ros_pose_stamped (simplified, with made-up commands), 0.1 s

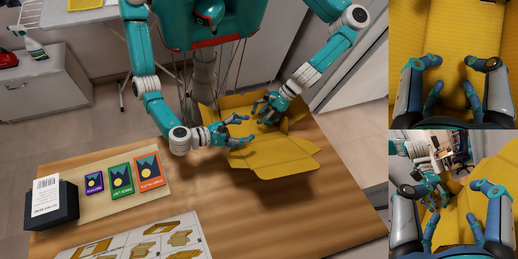R 521 -53 130, 6 99 -12, 43 -13 -89, 71, tips 0 -42 123, 42 0 123, 0 43 123, -42 0 123. L 443 75 27, 4 -53 -85, -69 -63 36, 51, tips 0 32 123, 32 0 123, 0 -33 123, -32 0 123. Base. Camera 781 -302 708, -47 14 -87, 30 95 -1
right_pose: {position: {x: 0.5208, y: -0.0531, z: 0.1297}, orientation: {x: -0.734, y: -0.147, z: -0.166, w: 0.642}}
right_gripper: {position: 0.0714}
right_thumb: {thumb_x: 0.0000, thumb_y: -0.0422, thumb_z: 0.1233}
right_index: {index_x: 0.0422, index_y: 0.0000, index_z: 0.1234}
right_middle: {middle_x: 0.0000, middle_y: 0.0426, middle_z: 0.1231}
right_ring: {ring_x: -0.0423, ring_y: 0.0000, ring_z: 0.1230}
left_pose: {position: {x: 0.4428, y: 0.0747, z: 0.0268}, orientation: {x: 0.894, y: -0.351, z: 0.121, w: 0.251}}
left_gripper: {position: 0.0513}
left_thumb: {thumb_x: 0.0000, thumb_y: 0.0320, thumb_z: 0.1232}
left_index: {index_x: 0.0315, index_y: 0.0000, index_z: 0.1233}
left_middle: {middle_x: 0.0000, middle_y: -0.0327, middle_z: 0.1233}
left_ring: {ring_x: -0.0318, ring_y: 0.0000, ring_z: 0.1229}
base: {forward: 0.0000, left: 0.0000, turn_left: 0.000}

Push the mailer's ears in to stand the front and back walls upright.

right_pose: {position: {x: 0.5158, y: -0.0521, z: 0.1244}, orientation: {x: -0.735, y: -0.146, z: -0.166, w: 0.641}}
right_gripper: {position: 0.0718}
right_thumb: {thumb_x: 0.0000, thumb_y: -0.0425, thumb_z: 0.1233}
right_index: {index_x: 0.0426, index_y: 0.0000, index_z: 0.1234}
right_middle: {middle_x: 0.0000, middle_y: 0.0430, middle_z: 0.1231}
right_ring: {ring_x: -0.0427, ring_y: 0.0000, ring_z: 0.1231}
left_pose: {position: {x: 0.4391, y: 0.0772, z: 0.0110}, orientation: {x: 0.895, y: -0.349, z: 0.113, w: 0.252}}
left_gripper: {position: 0.0646}
left_thumb: {thumb_x: 0.0000, thumb_y: 0.0320, thumb_z: 0.1239}
left_index: {index_x: 0.0319, index_y: 0.0000, index_z: 0.1234}
left_middle: {middle_x: 0.0000, middle_y: -0.0457, middle_z: 0.1253}
left_ring: {ring_x: -0.0613, ring_y: 0.0000, ring_z: 0.1243}
base: {forward: -0.0001, left: 0.0000, turn_left: 0.000}
